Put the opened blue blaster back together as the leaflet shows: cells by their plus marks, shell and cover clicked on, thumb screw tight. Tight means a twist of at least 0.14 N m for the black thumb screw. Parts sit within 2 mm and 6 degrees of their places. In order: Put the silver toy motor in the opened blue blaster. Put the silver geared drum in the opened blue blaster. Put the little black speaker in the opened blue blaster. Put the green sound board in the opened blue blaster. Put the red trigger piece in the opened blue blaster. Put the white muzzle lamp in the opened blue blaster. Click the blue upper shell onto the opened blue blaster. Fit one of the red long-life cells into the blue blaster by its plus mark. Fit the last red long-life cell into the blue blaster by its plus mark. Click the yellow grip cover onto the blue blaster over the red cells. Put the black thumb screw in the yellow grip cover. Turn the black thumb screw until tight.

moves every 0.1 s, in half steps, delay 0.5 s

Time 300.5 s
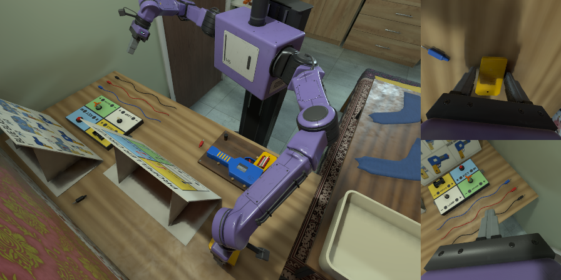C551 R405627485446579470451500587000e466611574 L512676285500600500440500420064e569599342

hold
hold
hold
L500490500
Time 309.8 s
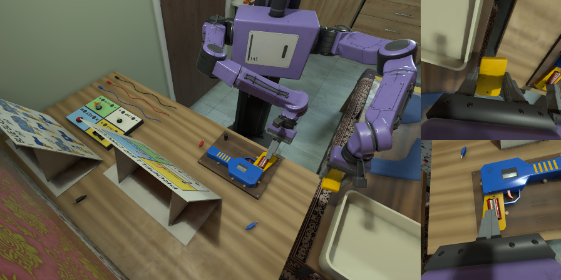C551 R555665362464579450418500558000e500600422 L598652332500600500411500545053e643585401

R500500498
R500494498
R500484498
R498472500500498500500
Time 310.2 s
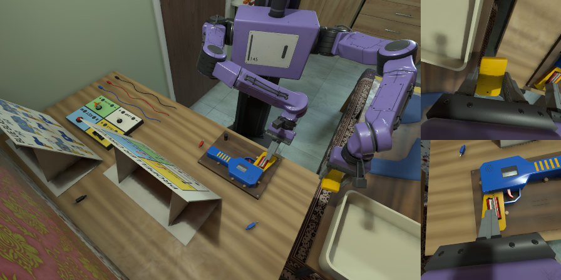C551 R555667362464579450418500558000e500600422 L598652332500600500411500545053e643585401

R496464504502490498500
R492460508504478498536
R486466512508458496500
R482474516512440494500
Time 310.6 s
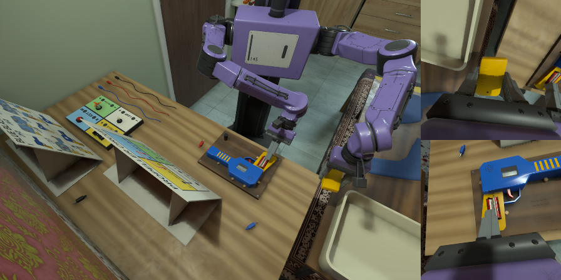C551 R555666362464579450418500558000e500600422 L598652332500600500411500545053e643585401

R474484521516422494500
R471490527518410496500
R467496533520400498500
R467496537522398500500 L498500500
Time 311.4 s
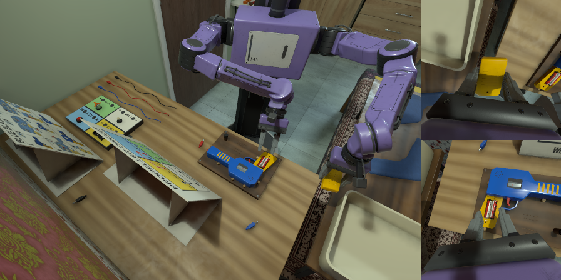C551 R550658366493585447401499513036e476597428 L598652332500600500411500545053e643585401

R457496541518396514500 L389518568500520500500
R455496539514396516500 L368522581500524500500
R453496539512396518500 L356524589500526500500
R451496539510396520500 L354526589500528500500
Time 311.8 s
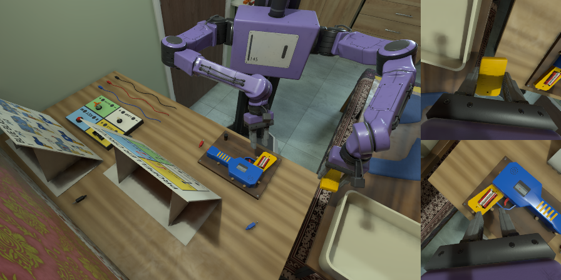C551 R545658372517590461410499457036e462599436 L596653333500600500411500546053e643585401

R449496539508396522500 L366526583500526502500
R447496539504396522500 L383528572500522502500
R447496537500396522500 L413528556500516502500
R447496535496396522500 L439526539500510502500
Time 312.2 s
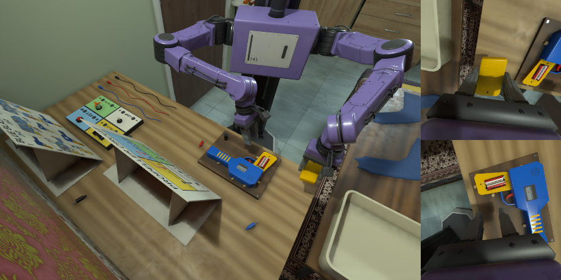C551 R538657378526595482447499415036e458597440 L578656343501600500417500556053e636585400

R447496533494396522500 L466520521500506500500
R449496531492398522500
R452496525490406520500 L496504502
R458496523490418516500
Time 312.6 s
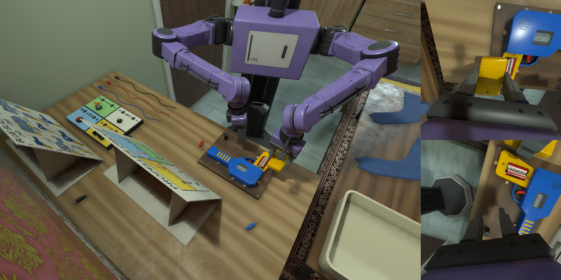C551 R530657385520598499501499400036e457593442 L557660356501600500426500567053e626586399

R468496517492438512500
R476498512494456508500
R488498506496474504500
hold
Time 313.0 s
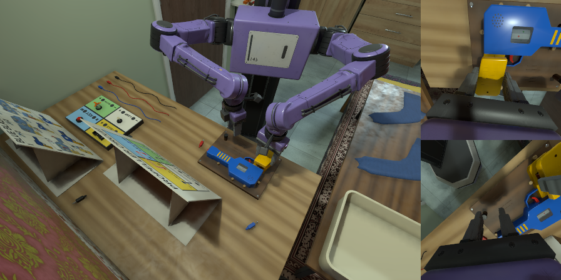C551 R522656390508600504555499417036e456587444 L551663360501600500428500569053e623587399

hold
hold
hold
L500502500
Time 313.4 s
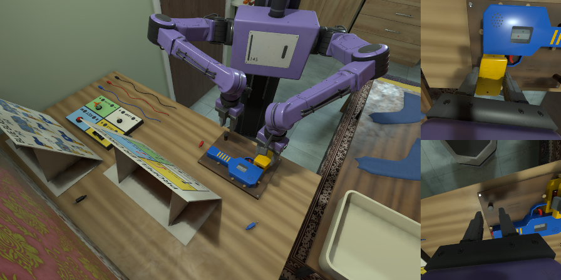C551 R517656393501600500580500441036e454585447 L551663360501600500428500569053e623587399

L500504500500502500500
L500510500
L500514500
L500518500
L498520498
L498520498
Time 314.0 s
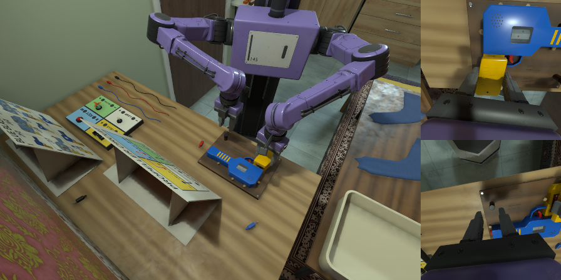C551 R516655393500600500582500443036e454585447 L551663360501600500428500569053e623587399

L498520498
L500516500
L500512500
hold
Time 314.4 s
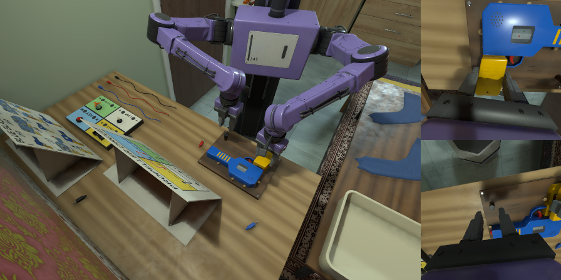C551 R516655393500600500582500443036e454585447 L551665360501600500429500570053e622589398

hold
hold
L500504500
L500506500
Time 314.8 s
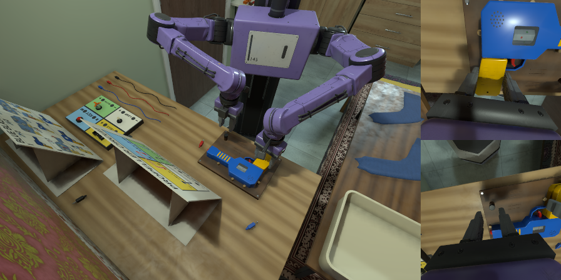C551 R516656393500600500582500443036e454585447 L551668360501600500429500570053e622590398

L500510500
L500514500
L502518500
L502520500
L502520500
hold
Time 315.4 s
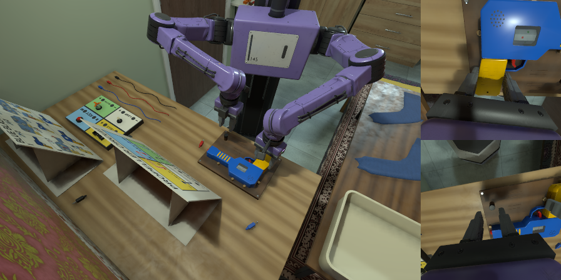C551 R516655393500600500582500443036e454585447 L551669360500600500429500570053e622591398

hold
L502516500
L502512500
L502506500
L500500500
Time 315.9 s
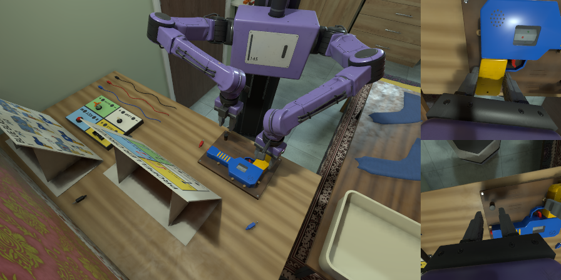C551 R516655393500600500582500443036e454585447 L551669360500600500429500570053e622591398

L500496500
L500494500
hold
L500494500
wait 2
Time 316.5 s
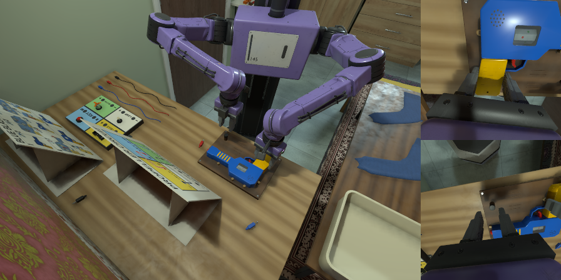C551 R516656393500600500582500443036e454585447 L551669360500600500429500570053e622591398

hold
L500500500
L500504500
hold
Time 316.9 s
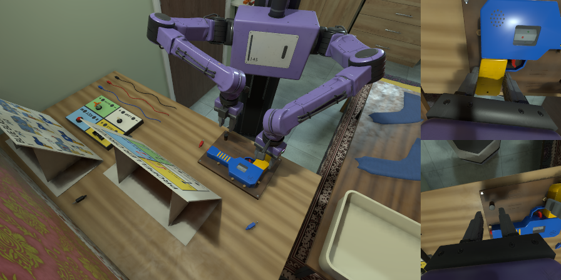C551 R516655393500600500582500443036e454585447 L551669360501600500429501570053e622590398

L500504500500500502514
L500502500500500500508
hold
hold
hold
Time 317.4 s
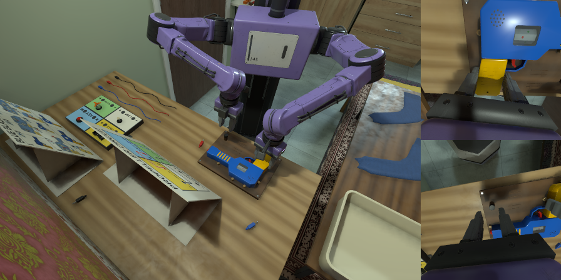C551 R516655393500600500582500443036e454585447 L551669360500600500429500570053e622591398

hold
L500496500
L500492500
L500482500
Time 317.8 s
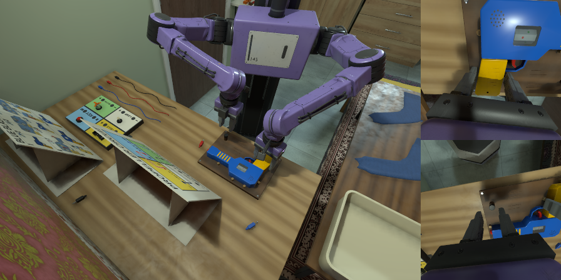C551 R516655393500600500582500443036e454585447 L551669360500600500429500570061e622591398

L504472502
L516462504496496502500
L534456505494492506500
L566456507490486510500
L596460510486480512500
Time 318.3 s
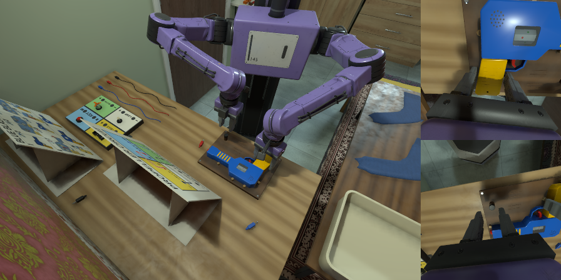C551 R516656393500600500582500443036e454585447 L551668360500600500429500570061e622590398

L628466511480472516500
R500500500500500500506 L650470515476466516500
R500504500 L662472519474464519500
R500510502 L668472521472464517500
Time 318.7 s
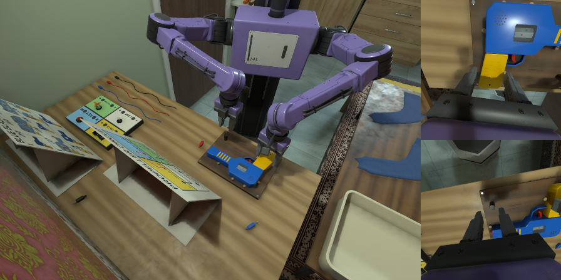C551 R516656393500600500582500443036e454585447 L555662360498600497426501568061e629586399

R500516502 L668474521470462517500
R500520502 L670474519470462515500
R500520500 L670474519470462513500
R500518500 L672474519468462511500
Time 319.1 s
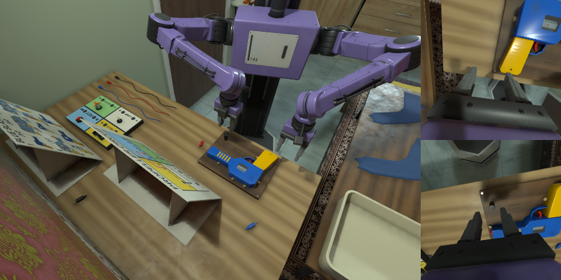C551 R516656393500600500582500443042e454585447 L577657362490598484416501555061e656582406

R500514500 L672474519468462509500
L670474519468462507500
R500504500 L656476517472466505500
L640480513474468503500e517622638
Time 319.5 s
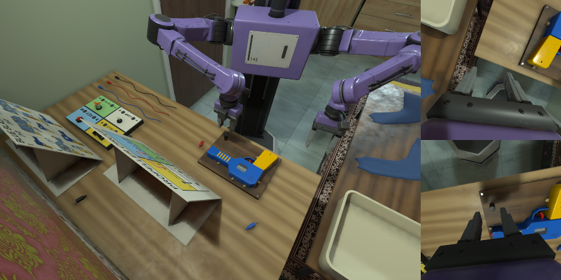C551 R516658393500600500582500443042e454586447 L604652365486593466407500536061e683588426

Re500506498 L608486510480476500500e500584602
L580492506486482498500
L546496505
L524498502498494498500
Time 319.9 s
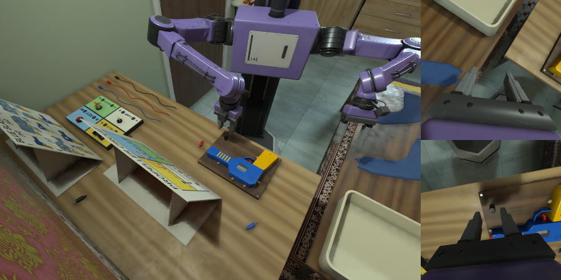C551 R516660393500600500582500443042e454587447 L631648367490584447402499517061e698610453

hold
hold
hold
hold
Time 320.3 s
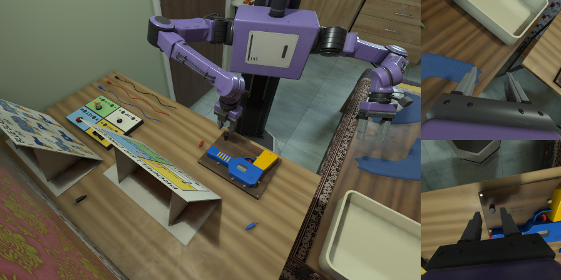C551 R516660393500600500582500443042e454587447 L645646369495579439400499507061e698622467

R500508498
R502516498
R502530496
R504538496500500500485
R502538496
R502532498
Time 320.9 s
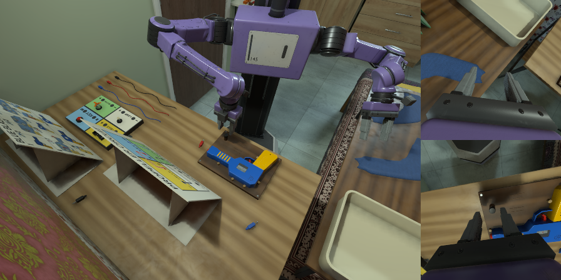C551 R516660393500600500582500443042e454587447 L647645369497579439400500505061e698622467

hold
R500510500
hold
hold
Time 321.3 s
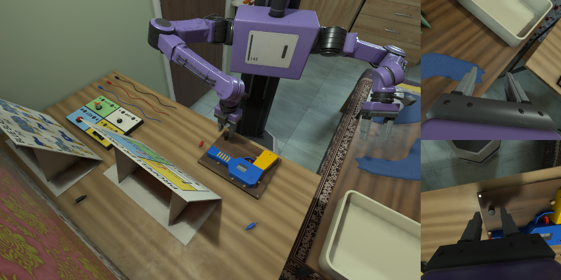C551 R516665392500600500582500443027e455590445 L647645369497579439400500505061e698622467

hold
R500500500500500500473
hold
hold
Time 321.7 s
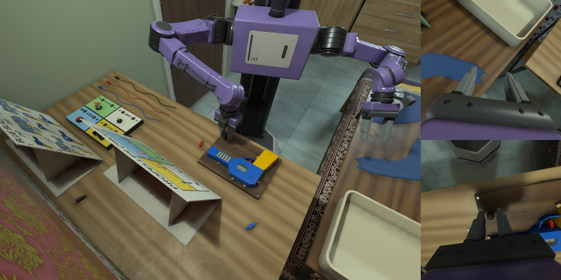C551 R517668392500600500582500443027e455591444 L647645369497579439400500505061e698622467

hold
hold
hold
R500496500
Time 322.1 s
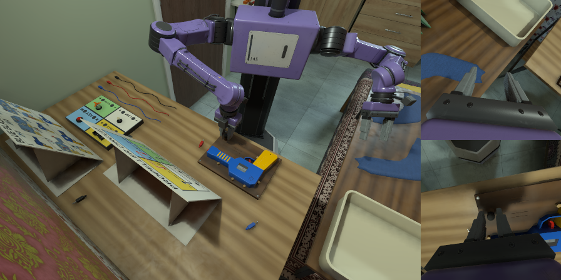C551 R517668392500600500582500443015e455591444 L647645369497579439400500505061e698622467

R500490500
R500478500
R500468500
R500454500
R500444500
R500446500
R500454500
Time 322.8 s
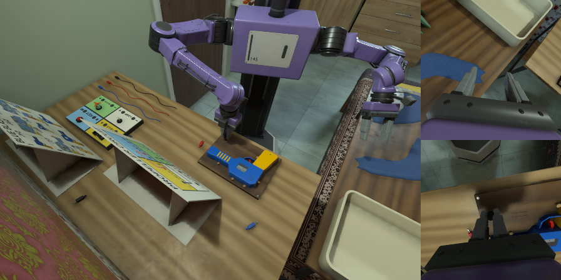C551 R517668392500600500582500443015e455591444 L647645369497579439400500505061e698622467

R500472500
R500484500
hold
hold
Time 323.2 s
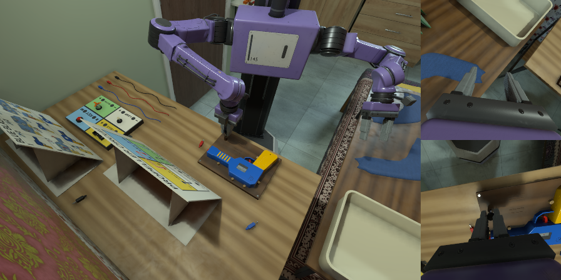C551 R517662392500600500582500443015e455588446 L647645369497579439400500505061e698622467

hold
R510500494500496500500
R524500486500490500500
R549500471500478500500
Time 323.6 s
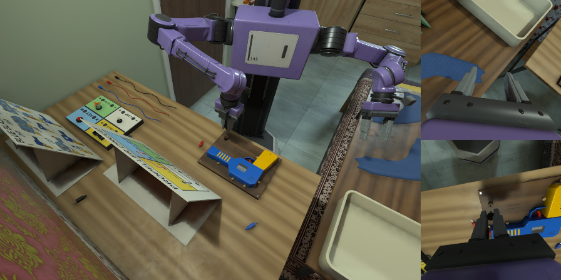C551 R517656392500600500582500443015e455585447 L647645369497579439400500505061e698622467

R573500459500468500500
R601500442500456500500
R621500430500448500500
R634500421498442500500
R636504421498440498500
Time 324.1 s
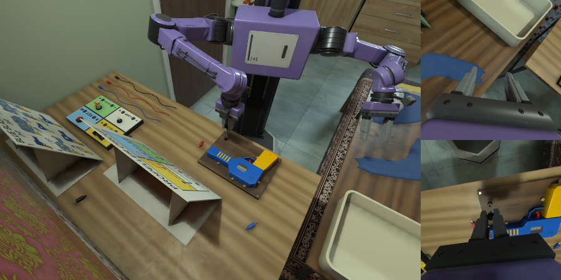C551 R518655391500600500584500446015e457585444 L646645369497579439400500505061e698622467

R625506430498444498500
R607510440498452498500
R579510454498464498500
R553512469498476498500
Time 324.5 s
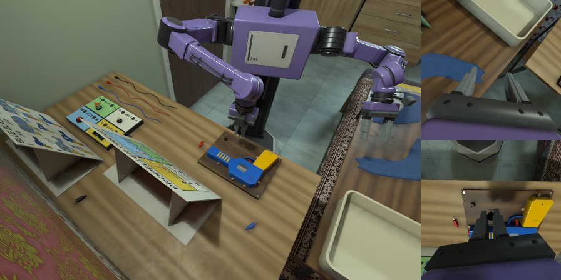C551 R531655383500600501593501463015e468584435 L646645369497579439400500505061e698622467

R528510483
R512508492498494500500
hold
hold
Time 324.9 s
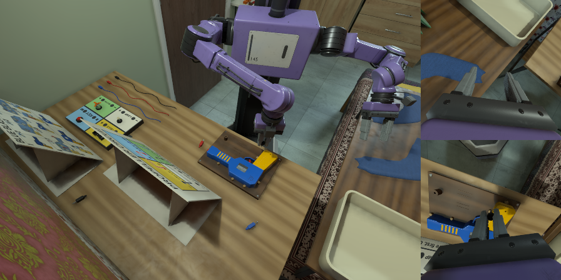C551 R553657370500600501600500496015e493588424 L647645369497579439400500505061e698622467

hold
hold
hold
R498504500500502500500
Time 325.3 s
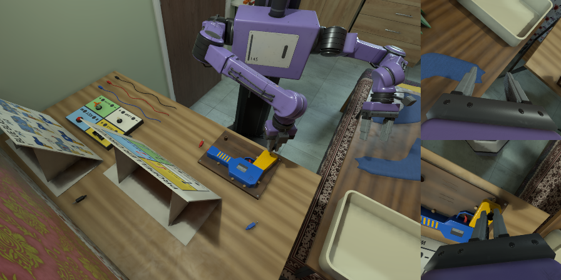C551 R558658367500600500600500504015e498589423 L647645369497579439400500505061e698622467

R498508500
R498518498
R500522498
R500528500
R500528500
R500526500
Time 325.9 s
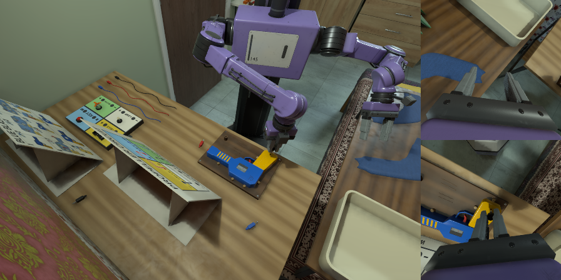C551 R558659367500600500600500503015e498589423 L647645369497579439400500505061e698622467

R500520500
hold
hold
hold
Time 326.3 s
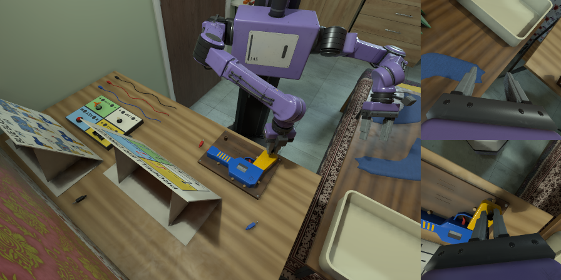C551 R558663367500600500600500503015e498591423 L647645369497579439400500505061e698622467

hold
R498502500500546500500
R498502500500592500500
R498502500500632500500
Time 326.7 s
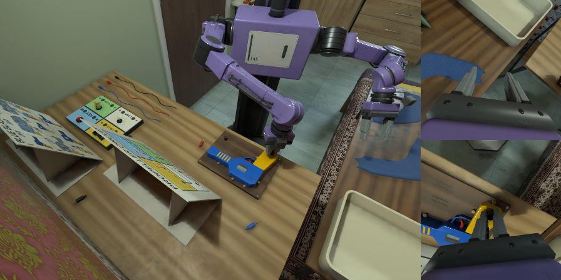C551 R558665367500600500600500503015e498593423 L647645369497579439400500505061e698622467

R498502500500648500500
R498502500500652500500
R498502500500652500500
R498502500500650500500
R498502500500650500500e494516498
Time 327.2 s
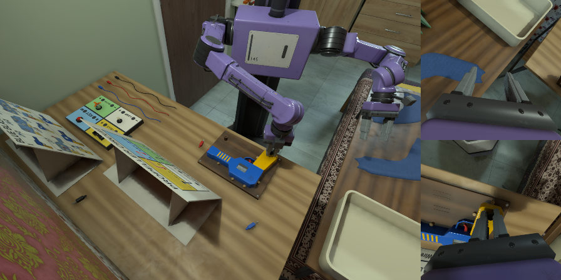C551 R558665367500600500594500467015e498593423 L647645369497579439400500505061e698622467

R498502500500650500500
R498502500500652500500
R500502500500652500500
R500502500500652500500
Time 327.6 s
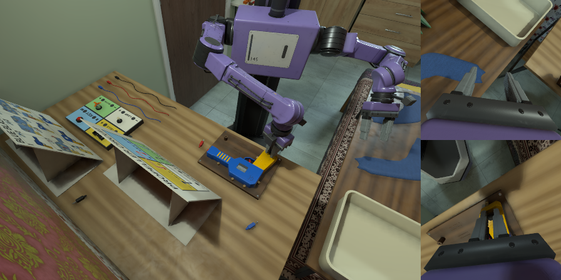C551 R558665367500600500539500408015e497594422 L647645369497579439400500505061e698622467

R500502500500650500500
R500502500500650500500
R500502500500650500500
R500502500500650500500
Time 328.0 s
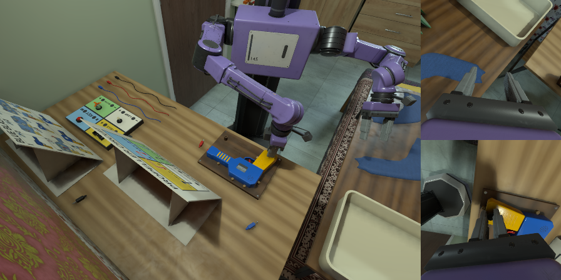C551 R558665367500600500459500409015e496597422 L647645369497579439400500505061e698622467

R500502500500650500500
R500502500500650500500
R500502500500652500500
R500502500500652500500
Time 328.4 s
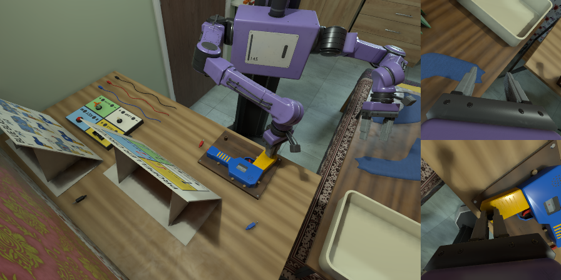C551 R558665367500600500405500469015e496598422 L646645369497579439400500505061e698622467

R502502500500652500500
R500502500500650500500
R502502500500650500500
R500502500500650500500
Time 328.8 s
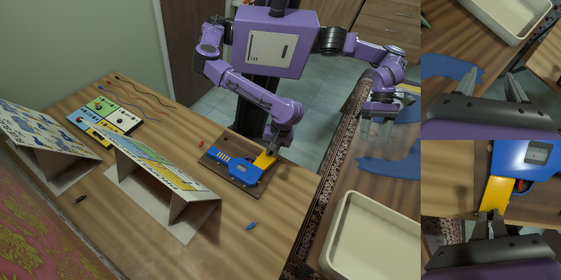C551 R558665367500600500413500549015e495601422 L647645369497579439400500505061e698622467

R502502500500650500500
R502502500500644498500
R502502500500604498500
R500502500500560500500
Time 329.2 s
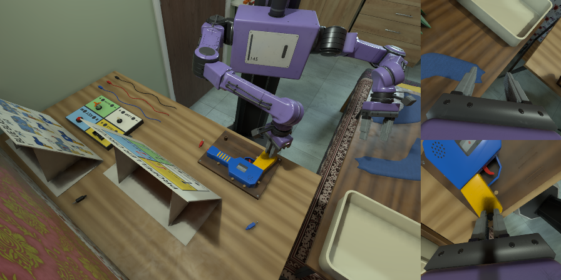C551 R558665367500600500477500597015e495603422 L647645369497579439400500505061e698622467

hold
hold
hold
hold
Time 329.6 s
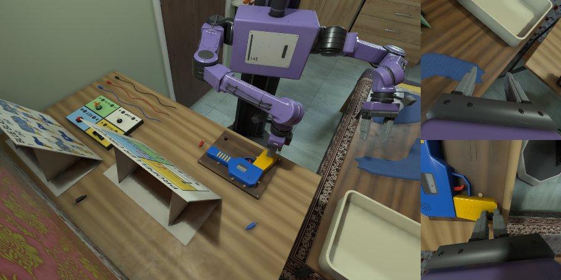C551 R558665367500600500552500585015e495606422 L647645369497579439400500505061e698622467

R500502500500498500515
R500502500500498500509
hold
hold
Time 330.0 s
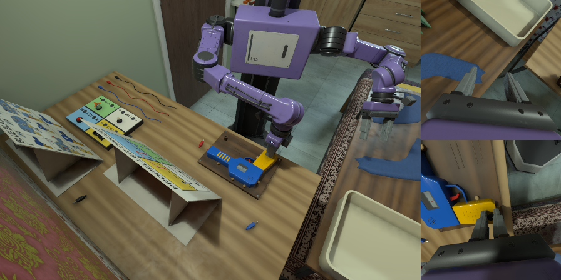C551 R558665367500600500561500579015e495606422 L647645369497579439400500505061e698622467

R502498500500494500500
R502498500500484500500
R502500498500456500500
R500500498500418500500
R500500500500386500500
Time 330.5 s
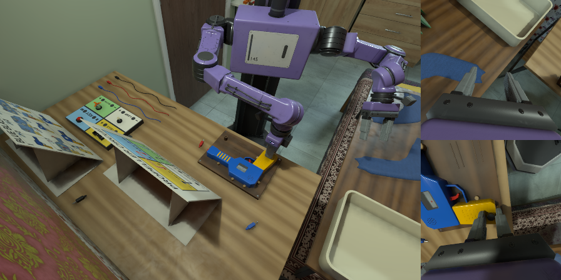C551 R558665367500600500561500580024e495607422 L647645369497579439400500505061e698622467

R500498500500368500500
R500500500500362500500
R500500500500360500500
R500500500500360500500
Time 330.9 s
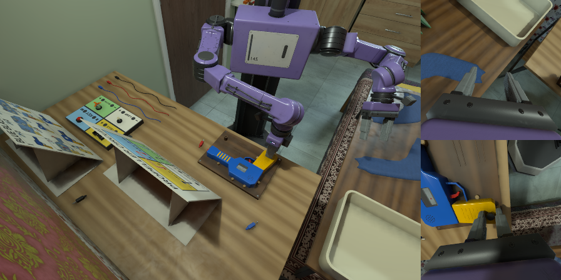C551 R558665367500600500550500587024e495606422 L647645369497579439400500505061e698622467

R500500500500360500500
R500498500500360500500
R500500500500358500500
R500500500500358500500
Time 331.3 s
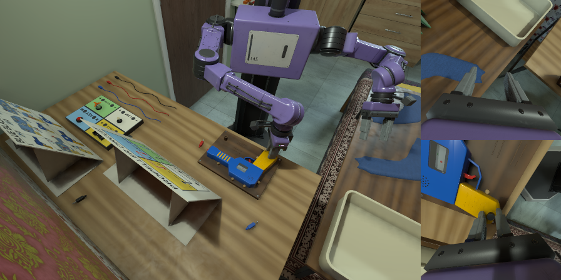C551 R558665367500600500492500600024e495604422 L647645369497579439400500505061e698622467

R500500500500358500500
R500500500502360500500
R500500500500360500500
R500498500500360500500
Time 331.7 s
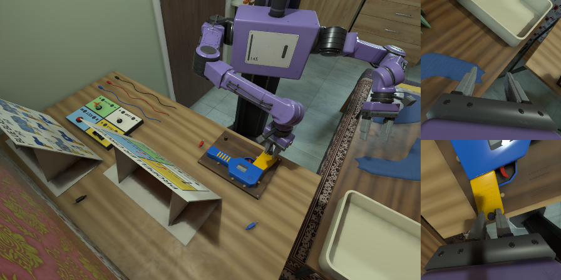C551 R558665367500600500418500558024e496600422 L647645369497579439400500505061e698622467

R498498500500360498500
R500498500500358498500
R500500500500358500500
R500500500500358500500
